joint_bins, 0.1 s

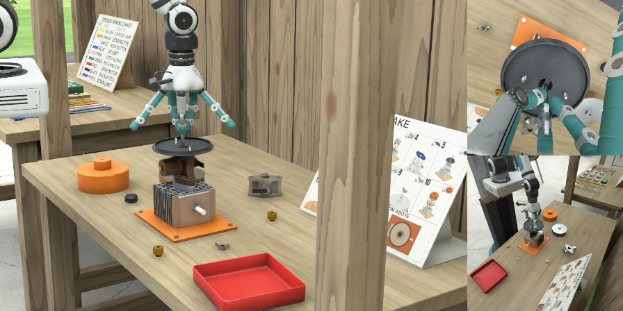R joints 6 20 126 0 34 -78, 473 -42 979, 0 0 -100, 30 95 0, 4, tips 0 -10 147, 110 -36 132, 6 9 148, -6 8 148, -113 -37 129. Torso joints 762. Base. Camera 31 -1671 1395, 32 91 -28, 94 -33 0

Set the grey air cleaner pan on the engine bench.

128 125 128 128 131 128 0 128 128 128 126 129 129 129 127 128 127 129 128 128 128 128 128 128 128 128
